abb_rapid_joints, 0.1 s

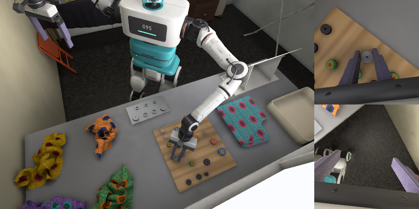R joints -12 131 32 96 -49 98 -155, 385 -356 424, 0 0 -100, 0 -100 0, 128. L joints 90 50 -120 84 -105 41 44, 599 342 35, 41 -1 -91, -2 -100 0, 30. Torso joints 382. Base. Camera 858 283 954, -50 -14 -85, -34 94 5
T_ROB_R: MoveAbsJ [-12.4,130.7,31.9,96.3,-48.5,97.9,-154.5], vmax, fine, tool0;
T_ROB_R: g_MoveTo 128.0;
T_ROB_L: MoveAbsJ [90.2,50.1,-119.9,83.8,-105.3,41.3,43.6], vmax, fine, tool0;
T_ROB_L: g_MoveTo 29.7;
Set_torso [382.4];
Set_base [0.0,0.0,0.0];

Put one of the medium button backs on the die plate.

T_ROB_L: MoveAbsJ [92.7,51.4,-119.1,86.4,-104.8,44.1,43.6], vmax, fine, tool0;
T_ROB_L: g_MoveTo 22.8;
